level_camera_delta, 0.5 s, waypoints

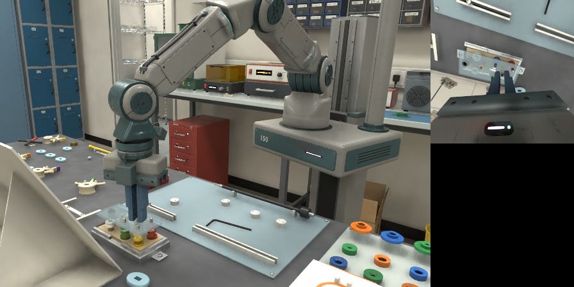R -146 317 617, 0 100 0, 96 0 -30, 9. Camera 385, 0 27 96, 100 -2 0

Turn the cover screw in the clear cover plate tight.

R500498500500382501507
